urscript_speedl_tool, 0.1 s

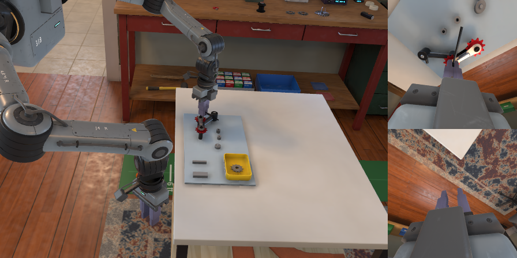R -62 873 770, 0 100 0, 72 0 -69, 25. L 99 889 1341, 0 100 0, -70 1 -71, 3. Base. Camera 984, 4 59 81, 100 -7 0

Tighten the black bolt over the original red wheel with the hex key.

speedl(in_tool([0.000, 0.000, 0.000, 0.00, 0.00, 0.00]), a=5) # right
rq_move(187) # right
speedl(in_tool([-0.002, 0.024, 0.000, -0.03, 0.00, 2.19]), a=5) # left
rq_move(255) # left
set_base([0.000, 0.000, 0.00])
